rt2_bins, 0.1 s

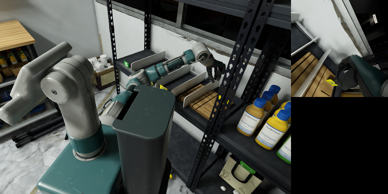R -266 -701 806, -31 9 -95, -55 -83 10, 16, tips 15 32 124, 24 62 126, 6 62 125, -10 40 66, -21 39 59. Base. Camera -159 205 1360, 23 -73 -64, -95 -32 1

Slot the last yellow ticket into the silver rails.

0 112 133 122 127 126 129 214 128 128 128 128 128 128 128 128 128 128 128 128 128 128 128 128 128 128
